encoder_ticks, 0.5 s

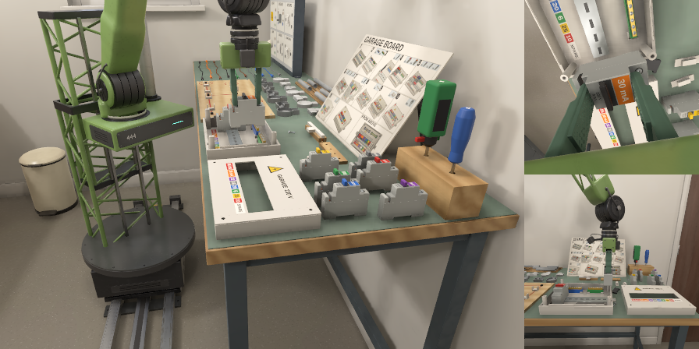R joints 5 23 114 0 42 36, 719 -59 141, 1 0 -100, 65 76 0, 44. Torso joints 558. Base. Camera 1290 -700 377, -57 69 -45, 78 63 0
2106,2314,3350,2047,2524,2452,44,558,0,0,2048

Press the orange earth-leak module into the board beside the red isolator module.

2034,2268,3523,2048,2401,2524,36,558,0,0,2048
